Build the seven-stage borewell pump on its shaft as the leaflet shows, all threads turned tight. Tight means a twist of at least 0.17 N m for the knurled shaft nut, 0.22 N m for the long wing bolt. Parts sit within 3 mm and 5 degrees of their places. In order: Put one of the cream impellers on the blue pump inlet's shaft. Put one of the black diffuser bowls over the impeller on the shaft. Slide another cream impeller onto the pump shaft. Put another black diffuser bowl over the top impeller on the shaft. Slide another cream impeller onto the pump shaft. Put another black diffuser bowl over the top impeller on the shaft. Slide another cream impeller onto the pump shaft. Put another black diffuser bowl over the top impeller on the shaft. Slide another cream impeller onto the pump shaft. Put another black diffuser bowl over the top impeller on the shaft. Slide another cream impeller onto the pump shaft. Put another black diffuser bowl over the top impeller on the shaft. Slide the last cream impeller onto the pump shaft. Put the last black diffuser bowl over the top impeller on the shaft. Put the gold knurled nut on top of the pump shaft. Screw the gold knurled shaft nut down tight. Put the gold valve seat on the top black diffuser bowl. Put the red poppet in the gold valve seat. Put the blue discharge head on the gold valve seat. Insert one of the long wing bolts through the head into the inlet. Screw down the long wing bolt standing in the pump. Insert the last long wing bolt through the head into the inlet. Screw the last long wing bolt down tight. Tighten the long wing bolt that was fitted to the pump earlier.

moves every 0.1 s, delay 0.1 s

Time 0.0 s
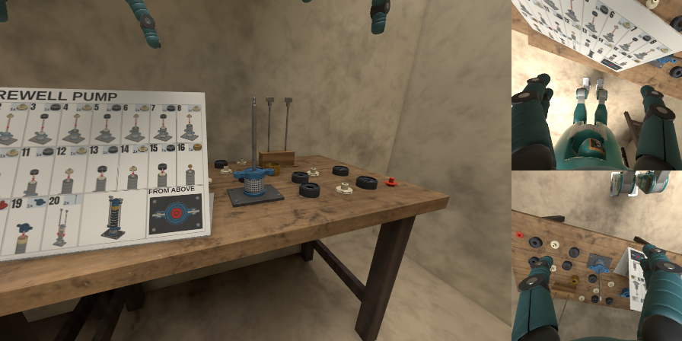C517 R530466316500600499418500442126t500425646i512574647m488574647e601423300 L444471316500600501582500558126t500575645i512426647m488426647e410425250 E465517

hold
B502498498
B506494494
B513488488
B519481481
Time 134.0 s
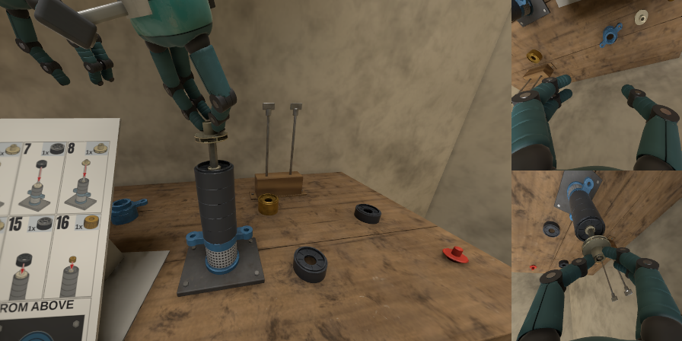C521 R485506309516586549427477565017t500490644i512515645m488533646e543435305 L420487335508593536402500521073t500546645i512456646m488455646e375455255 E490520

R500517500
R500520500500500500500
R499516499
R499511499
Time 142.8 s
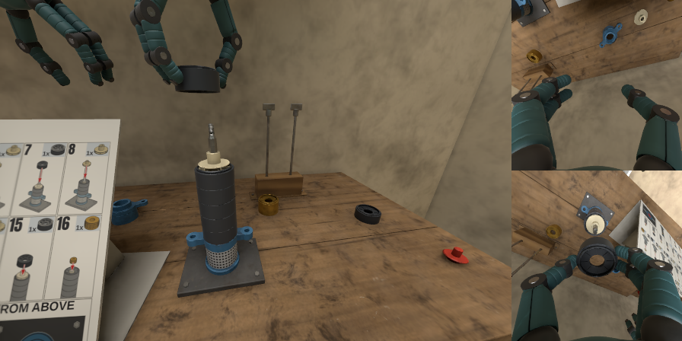C521 R479491313493599508429501429051t500465645i512533647m488533647e559429304 L420487334508593536402500521073t500546645i512456646m488455646e376455254 E490520

R500500501500499501500
hold
R500500500
R501501499
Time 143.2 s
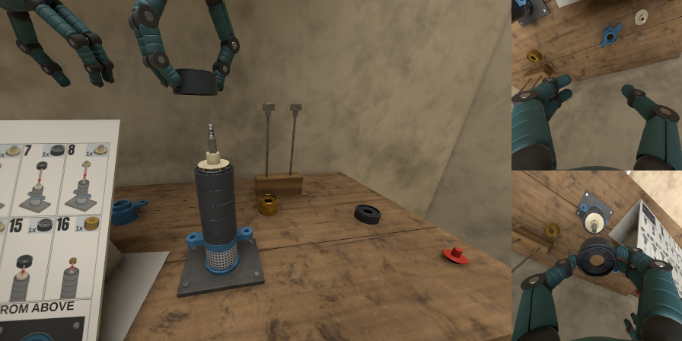C521 R479491313492599507430500429051t500465645i512533647m488533647e559430304 L420487334508593536402500521073t500546645i512456646m488455646e375455254 E490520

R506502496
R510504492499500499500
R511508491
R509512493499500499500
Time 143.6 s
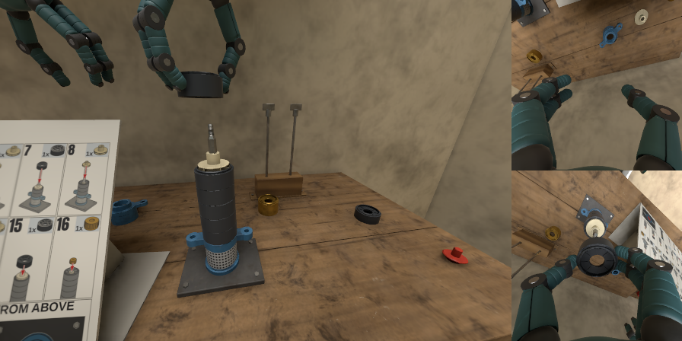C521 R483493311493600507430500429051t500465645i512533647m488533647e562430305 L420487334508593536402500521073t500546645i512456646m488455646e375455254 E490520

R505515496
R502516499499500499500
R500519500
R500523500
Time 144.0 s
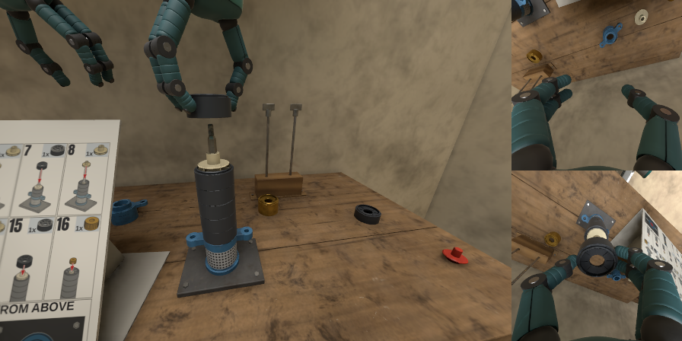C521 R484499310494600506430500429051t500465645i512533647m488533647e563432305 L420487334508593536402500521073t500546645i512456646m488455646e375455254 E490520

R500530500e498510504
R499533500e496513505
R499527500e497512505
R500517500
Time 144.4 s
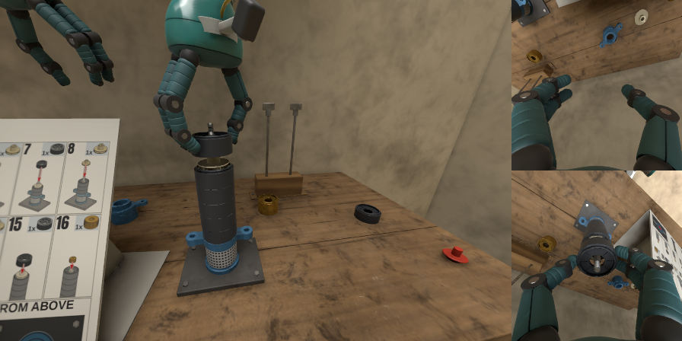C521 R484513309494600505430500429051t500465645i512533647m488533647e561438308 L420487335508593536402500521073t500546645i512456646m488455646e375455255 E490520

R500511500
R500510500
R500506500
hold
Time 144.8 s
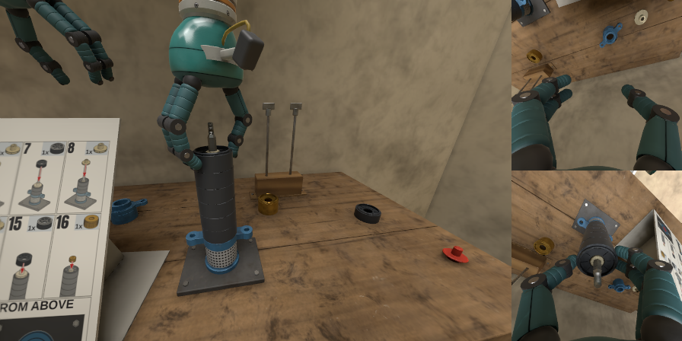C521 R484516310494600506430500429050t500465645i512533646m488533646e561440309 L420486335508593536402500521073t500546645i512456646m488455646e375455255 E490520

hold
R500502500t500508499i500493499m500494499
R500501500t500500501i500499500m500500501
R500500500t500499500i500501500m500501500
Rt500498500i500503500m500503500
R500499500t500497500i500504500m500504500
Rt500492500i500509500m500508500
R500499500t500492500i500509500m500509500
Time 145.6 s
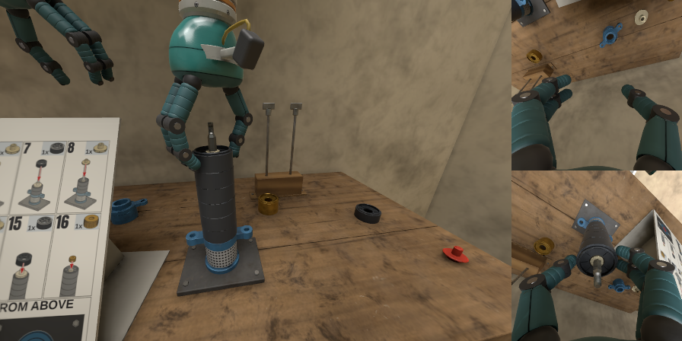C521 R484516309494600505430500429058t500461645i512536647m488536647e561440309 L420487335508593536402500521073t500546645i512456646m488455646e375455255 E490520

R500499500
R500492500
R500485500
R500481500
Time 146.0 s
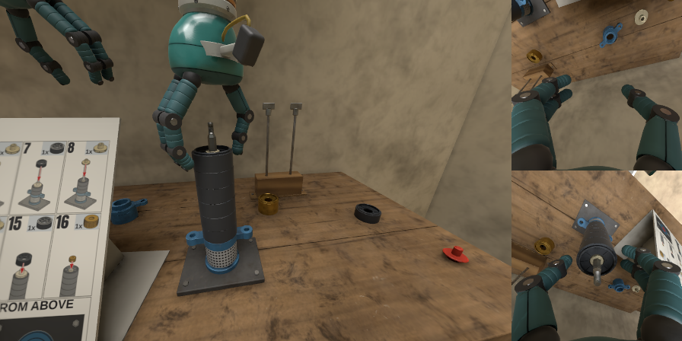C521 R484513309494600505430500429072t500455645i512544647m488544647e561439308 L420487335508593536402500521073t500546645i512456646m488455646e375455255 E490520

R501479500
R503474502501501500500
R506469505501502501500e510484493
R516468513502503502500e521483491
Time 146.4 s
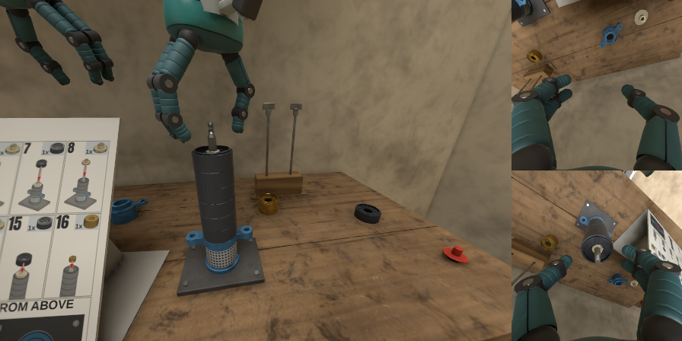C521 R485503310494600506429500429073t500454645i512544647m488544647e564433306 L420487335508593536402500521073t500546645i512456646m488455646e375455255 E490520

R527471521504504503500
R533479527505504504500
R537488530505504503500
R538492532505505503500
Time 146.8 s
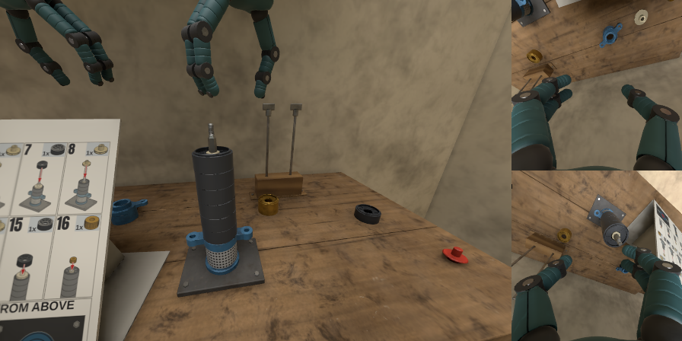C521 R497492320489599513425500434073t500454645i512544647m488544647e580431302 L420487335508593536402500521073t500546645i512456646m488455646e375455255 E490520

R539495532505505504500e537505488
R539496532505505504500e534505487
R539496531505505503500e531504486
R539496531505504503500e528505486
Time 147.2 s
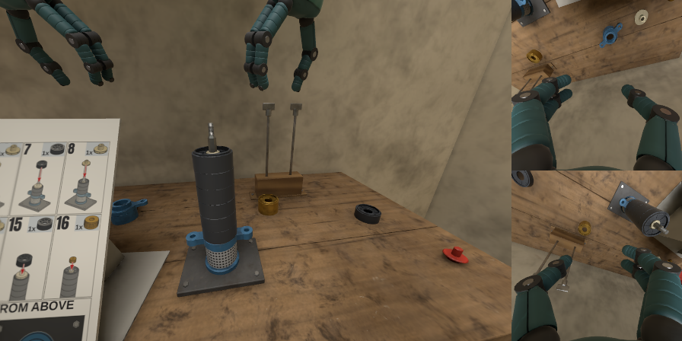C521 R514490335485597521420500439073t500454645i512544647m488544647e595433296 L420487335508593536402500521073t500546645i512456646m488455646e375455254 E490520

R538496532505504503500e527507486
R538496532505505503500e523507487
R537496530505505503500e519505488
R530497524504503503500
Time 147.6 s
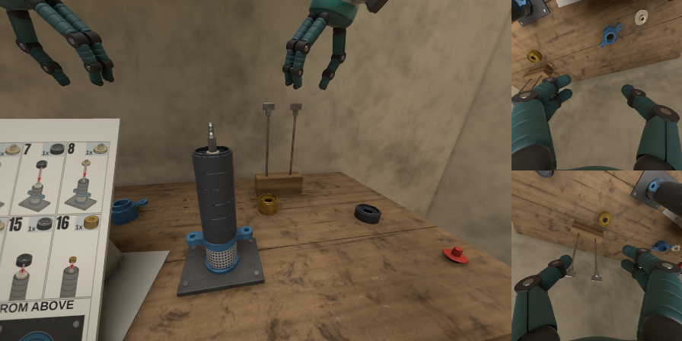C521 R530488349481594529417500445073t500454645i512544647m488544647e605436291 L420487335508593536402500521073t500546645i512456646m488455646e375455255 E490520

R522497518502502502500
R512499510
hold
R500500500
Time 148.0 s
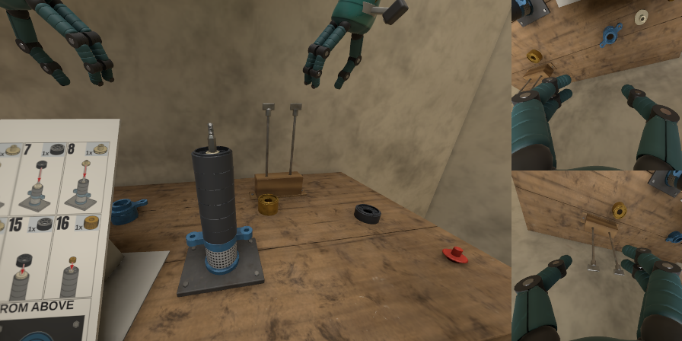C521 R538487356480593531415499447073t500454645i512544647m488544647e608437289 L420487335508593536402500521073t500546645i512456646m488455646e375455254 E490520

hold
hold
B500503500
B500508500
B499514500
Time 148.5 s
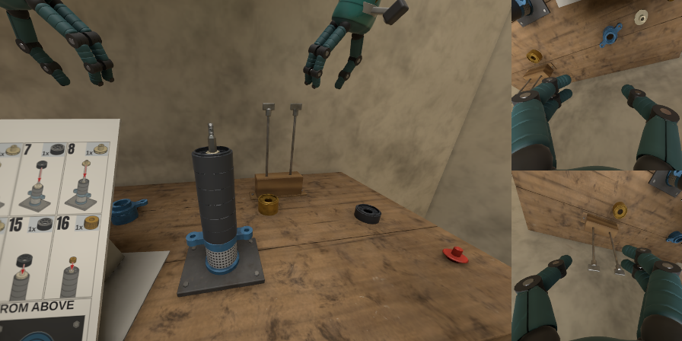C521 R538487355480593531415500447073t500454645i512544647m488544647e607437289 L420487335508593536402500521073t500546645i512456646m488455646e374455254 E490520

B499520500
B499525501
B499529501
B498531500
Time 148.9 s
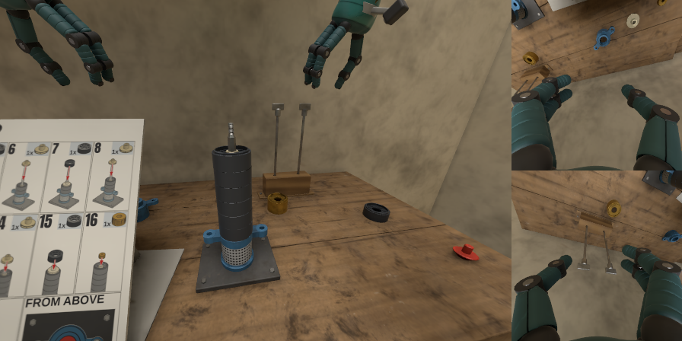C521 R538487355480593531415500447073t500454645i512544647m488544647e606437289 L420487335508593536402500521073t500546645i512456646m488455646e374455254 E490520

B498533500
B498534501
B498535501
B498534500
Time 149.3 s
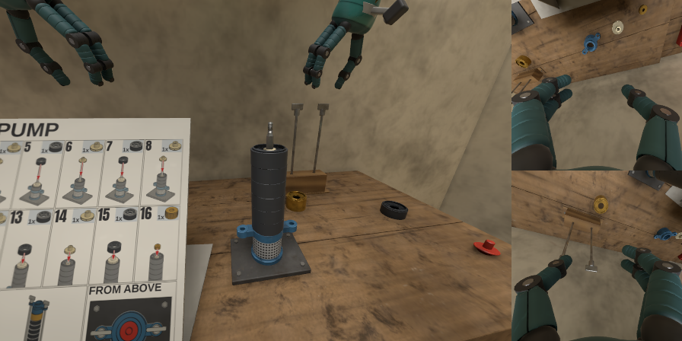C521 R538487355480593531415500447073t500454645i512544647m488544647e606437289 L420487335508593536402500521073t500546645i512456646m488455646e373455254 E490520

B499533500
B499530500
B499526500
B499521500
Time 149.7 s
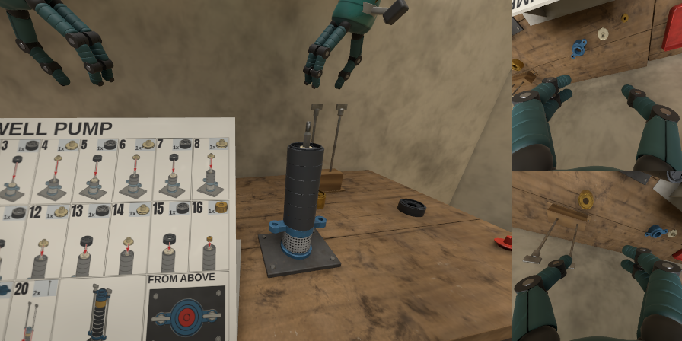C521 R538487355480593531415500447073t500454645i512544647m488544647e607437289 L420487335508593536402500521073t500546645i512456646m488455646e374455254 E490520

B499516501
B499510501
B500505500
B505501499
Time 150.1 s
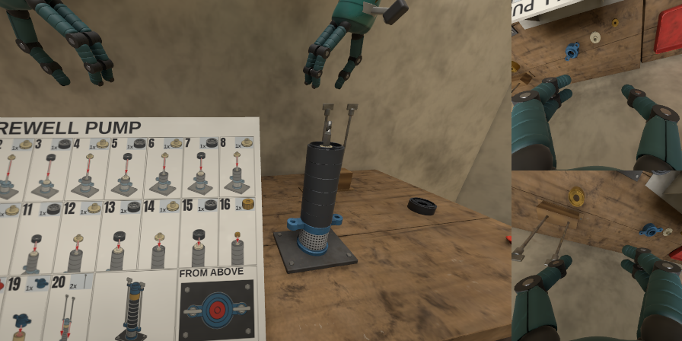C521 R538487355480593531415500447073t500454645i512544647m488544647e608437289 L420487335508593536402500521073t500546645i512456646m488455646e376455255 E490520

B517500499
R500501502500500500500 B532500500
B545500500
B553500499
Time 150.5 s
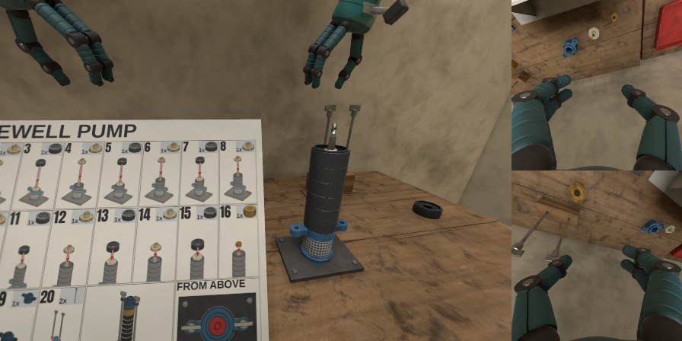C520 R538486355480593532415500447073t500454645i512544647m488544647e608438290 L420486334508593537402500521073t500546645i512456646m488455646e375455255 E490520

B557500499
B554500499
R500500500 B547500499
B536500499
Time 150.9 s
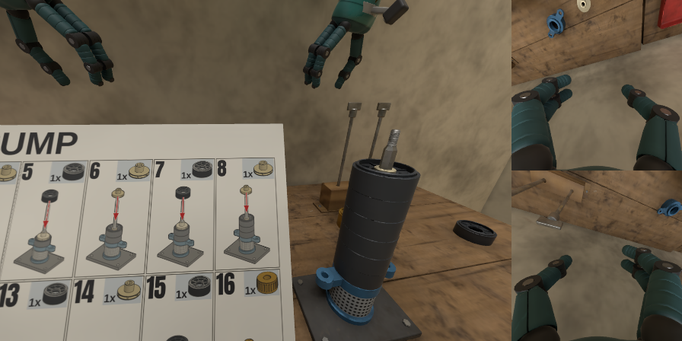C521 R538487355480593531415500447073t500454645i512544647m488544647e607437291 L420487335508593536402500521073t500546645i512456646m488455646e375455256 E490520

B521500500
hold
hold
hold
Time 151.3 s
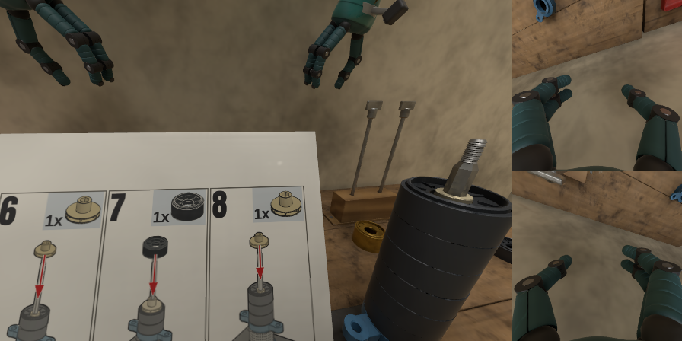C521 R538487356480593531415500447073t500454645i512544647m488544647e608437289 L420487335508593536402500521073t500546645i512456646m488455646e376455254 E490520

hold
hold
hold
hold
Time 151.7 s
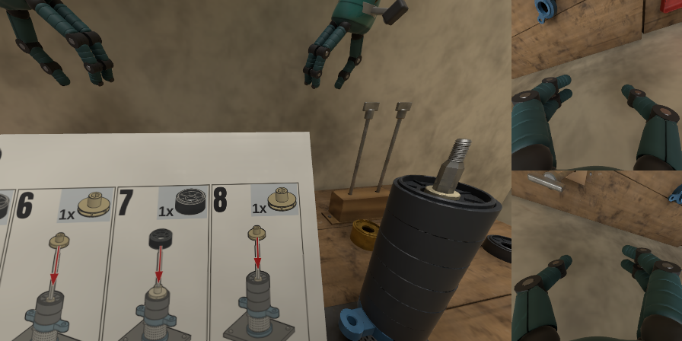C521 R538487356480593532415500447073t500454645i512544647m488544647e608437289 L420487335508593536402500521073t500546645i512456646m488455646e375455254 E490520

hold
Le499494497
Le500486496
Le500483495
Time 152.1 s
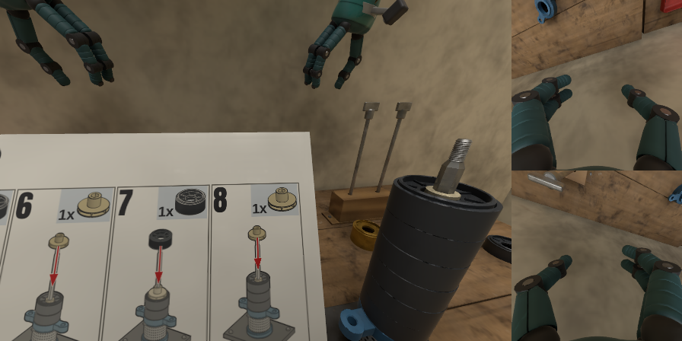C521 R538487356480593532415500447073t500454645i512544647m488544647e608437289 L420487335508593536402500521073t500546645i512456646m488455646e375452254 E490520

Le500482495
Re500500500 L500501500e501483495
Le502481494
Le503483496
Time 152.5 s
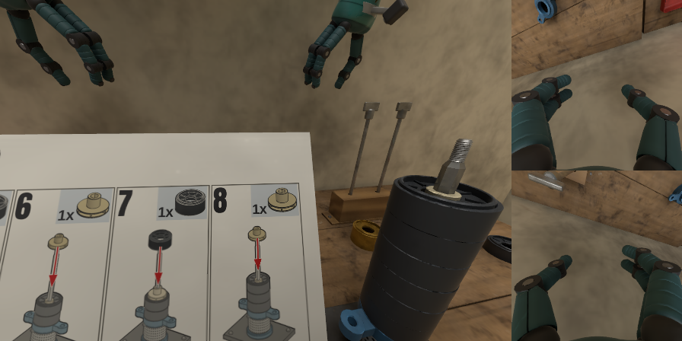C521 R538487356480593532415500447073t500454645i512544647m488544647e608437289 L420487335508593536402500521073t500546645i512456646m488455646e376446252 E490520

Le503484496
Le503484495
hold
hold
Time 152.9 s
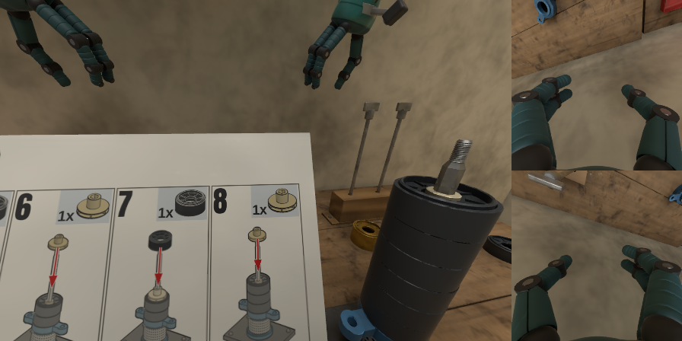C521 R538487356480593532415500447073t500454645i512544647m488544647e608437289 L420487335508593536402500521073t500546645i512456646m488455646e377438250 E490520

hold
hold
L509512498500507499500t500494500i500509500m500509500
L519524495499514498500t500490500i500512500m500512500
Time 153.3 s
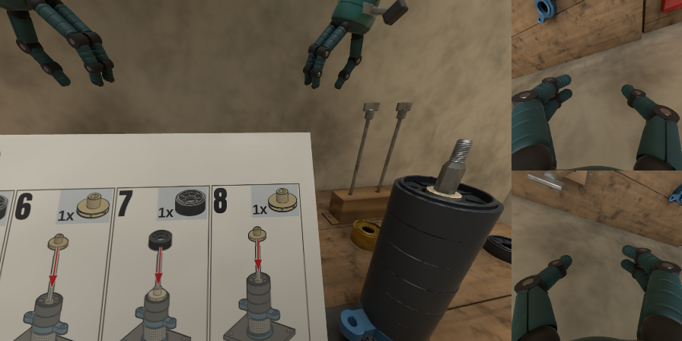C521 R538487356480593532415500447073t500454645i512544647m488544647e608437289 L422489334510593536403501525070t500545645i512457646m488457646e377439250 E490520

L523530494499517497500t500489500i500512500m500512500e500510506
L524530494499518496500t500488500i500512500m500512500e500509505
L523531493499518496500t500496500i500500501m500501500
L521532492499518496500t500496499i500503499m500504499
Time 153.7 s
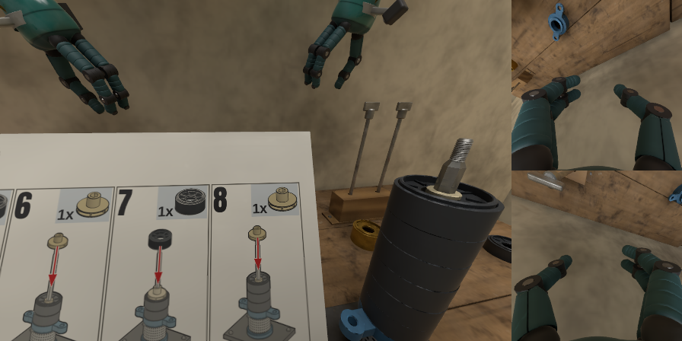C521 R538487356480593532415500447073t500454645i512544647m488544647e608437289 L432502331524593530414506550045t500532645i512470647m488470647e377444252 E490520

L518532491500518496500t500497500i500503500m500503500
L515533489500518497500t500495500i500505500m500505500
L511534485499517497500
L505534483499517496500t500495499i500504499m500504499e497515500
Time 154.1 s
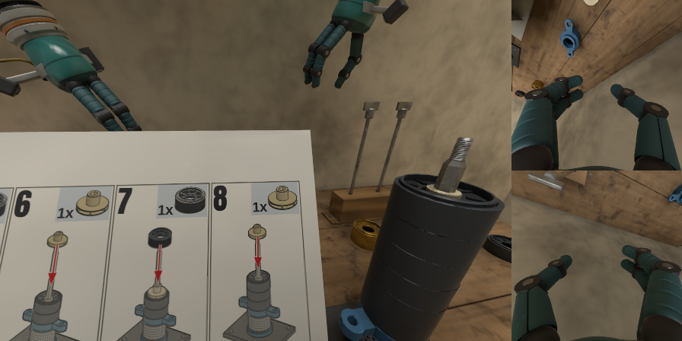C521 R538487356480593532415500447073t500454645i512544647m488544647e608437289 L439517326535591520431511571037t500528645i512473647m488473646e376452254 E490520

L499533481499518496500t500499500i500501500m500501500
L495532479500518497500t500495499i500504499m500504499
L493532478499518497500t500501501i500500501m500499501
L492531478499518497500m500499501
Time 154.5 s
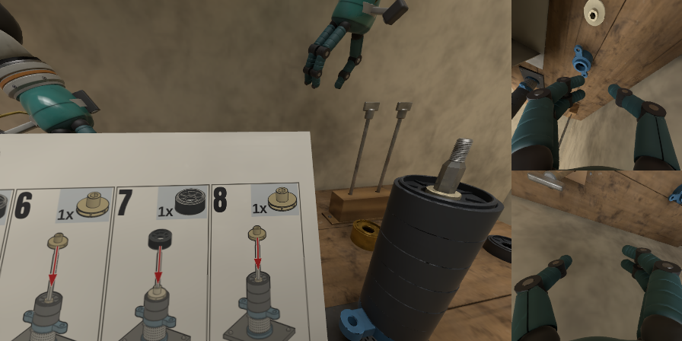C521 R538487356480593532415500447073t500454645i512544647m488544647e608437289 L438532316544589508454516587031t500524645i512476646m488476646e373459252 E490520

L492532479499518497500
L493532481499517497500
L495531487500514497500e501515502
L497527493500509498500
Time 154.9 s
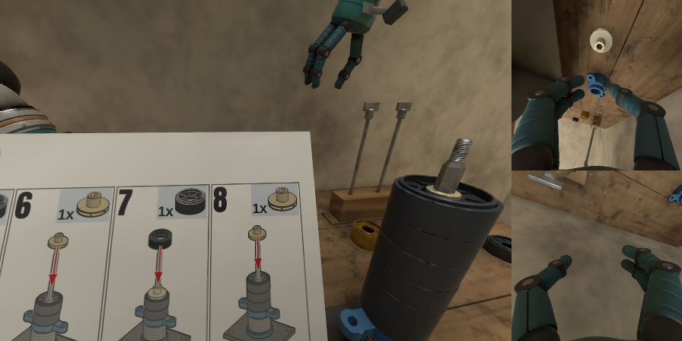C521 R538487356480593532415500447073t500454645i512544647m488544647e608437289 L435546308549587495477518596035t500526646i512475647m488474647e372467251 E490520

L499516497500505499500
hold
hold
hold
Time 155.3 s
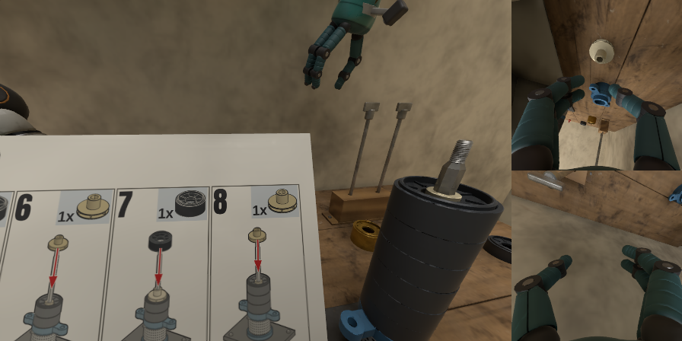C521 R538487356480593532415500447073t500454645i512544647m488544647e608437289 L435550307550586492482519597035t500526646i512475647m488474647e373469252 E490520

hold
L498508498500502500500t500498500i500502500m500501500
L496516495500505500500t500494499i500505499m500504499
L497521496500506500500t500496500i500504500m500504500
L499522498500505500500t500496499i500504499m500504499
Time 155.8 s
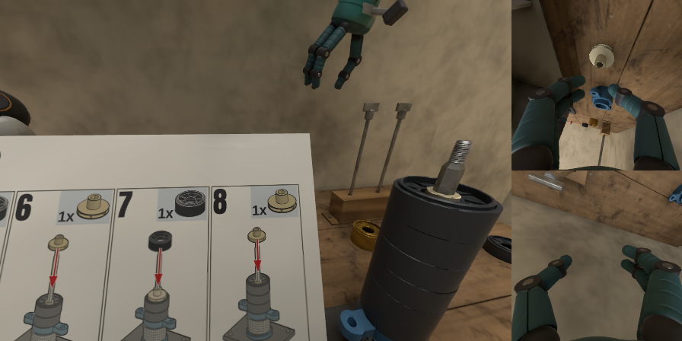C521 R538487356480593532415500447073t500454645i512544647m488544647e608437289 L434555306549586490487519597029t500523645i512477647m488476646e374473253 E490520

L499521499t500491497i500507498m500507498
L500516500t500498500i500502500m500501500
L500509500t500495499i500504499m500504499
Lt500504502i500498501m500499501
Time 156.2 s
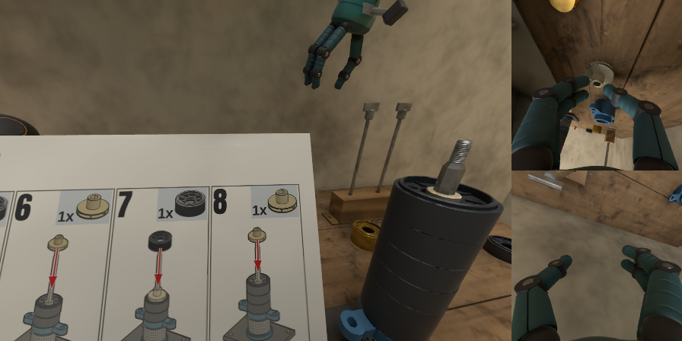C521 R538487356480593532415500447073t500454645i512544647m488544647e608437289 L434563305549586488490519598019t500518644i512482646m488481646e375477254 E490520

hold
hold
Lt500489497i500510496m500492500
Lt500493500i500510496m500493500
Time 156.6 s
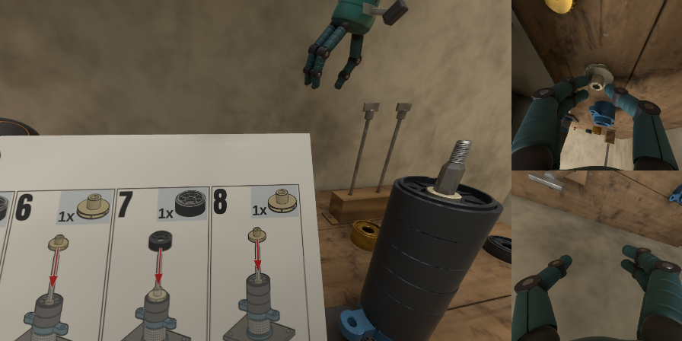C521 R538487356480593532415500447073t500454645i512544647m488544647e608437289 L434563305549586488490519598022t500520645i512481646m488480646e375477254 E490520

Lt500488496i500510496m500492500
Lt500488496i500510496m500492500
Lt500488495m500493500
Lt500489496i500511495
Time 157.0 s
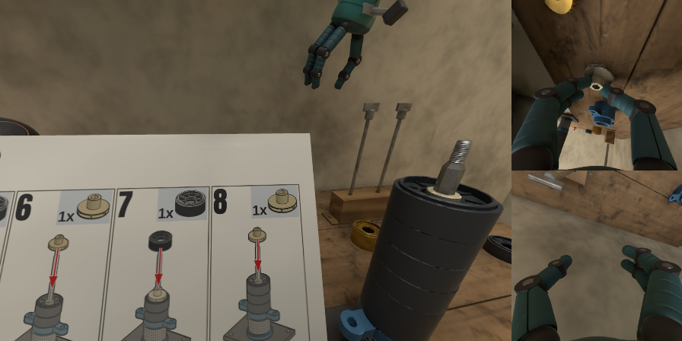C521 R538487356480593532415500447073t500454645i512544647m488544647e608437289 L434563305549586488490519598017t500512644i512486644m488470646e375477254 E490520

hold
Lt500491497
hold
hold
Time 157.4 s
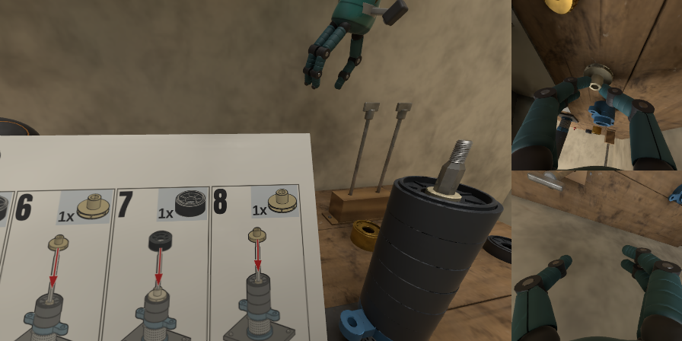C521 R538487356480593532415500447073t500454645i512544647m488544647e608437289 L434563305549586488490519598018t500511644i512485644m488467646e375477254 E490520

L500487500e499489501
L502472500
L511460498500498500500
L519455496500495500500
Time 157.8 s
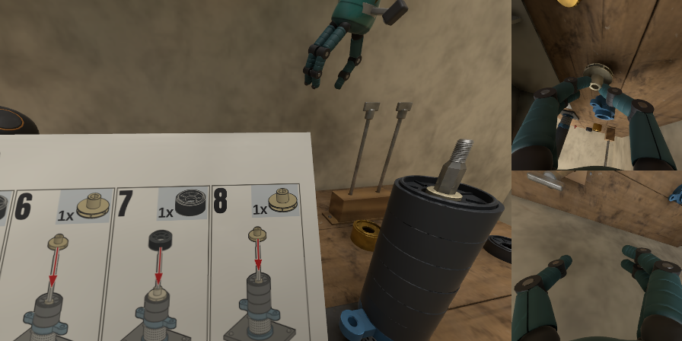C521 R538487356480593532415500447073t500454645i512544647m488544647e608437289 L434557305549587489490519598018t500511645i512485644m488467646e374473253 E490520

L526454495500493500500
L530455494499493500500e500476499
L533456494499493500500e503476503
L534457494499493500500e505478505
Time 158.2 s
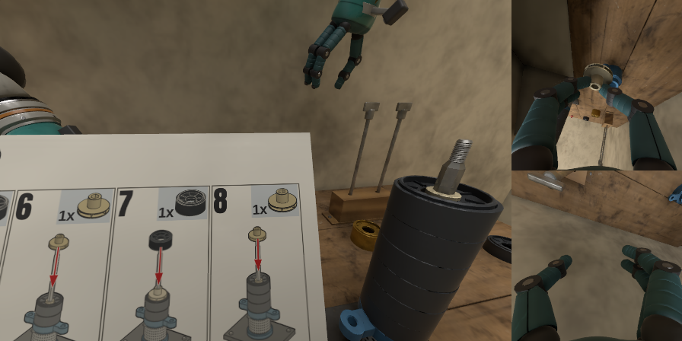C521 R538487356480593532415500447073t500454645i512544647m488544647e608437289 L447535303549587494479518596018t500511645i512485644m488467646e373460252 E490520

L535459493500493499500
L536460494500493499500
L537462493499493500500
L539462493499493500500
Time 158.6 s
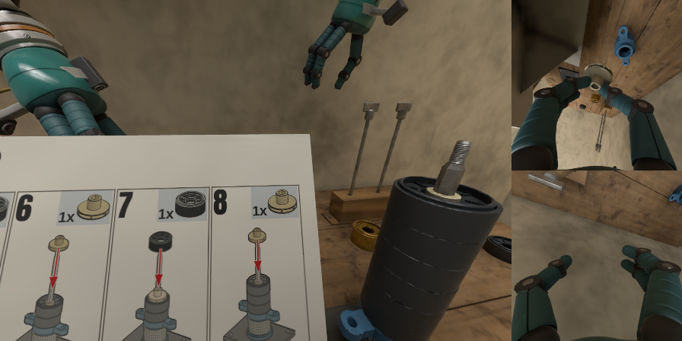C521 R538487356480593532415500447073t500454645i512544647m488544647e608437289 L461519301550587499470518594018t500511645i512485644m488467646e376454255 E490520

L541465493500493500500e517480517
L543467492500493499500e522477519
L544470492499493499500e526478522
L545472492499493500500e531478522
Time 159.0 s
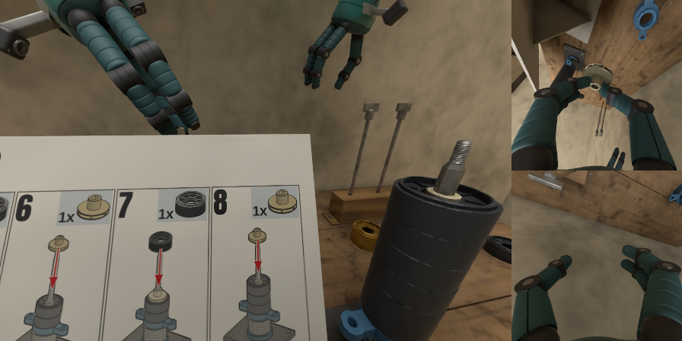C521 R538487355480593532415500447073t500454645i512544647m488544647e608437289 L481501298550587505459518589018t500511645i512485644m488467646e387443265 E490520

L547474492500493500500e534476521
L546479492500493500500e536479520
L537489494500495499500e530485515
L525497496500497499500
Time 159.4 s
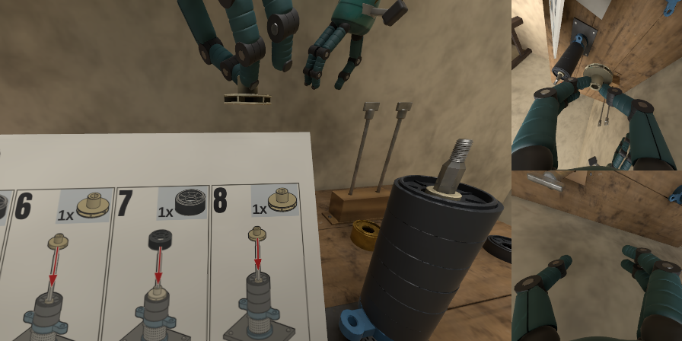C521 R538487356480593532415500447073t500454645i512544647m488544647e608437289 L501491295548587510450518585018t500511645i512485644m488467646e402434273 E490520

L512502497
hold
hold
hold
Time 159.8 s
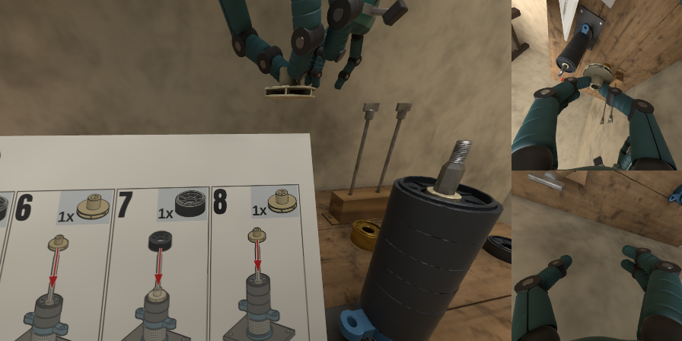C521 R538487356480593532415500447073t500454645i512544647m488544647e608437289 L506491294549587511448518584018t500511645i512485644m488467646e405433275 E490520

B499498500
B495493500
B491487500
B487480500
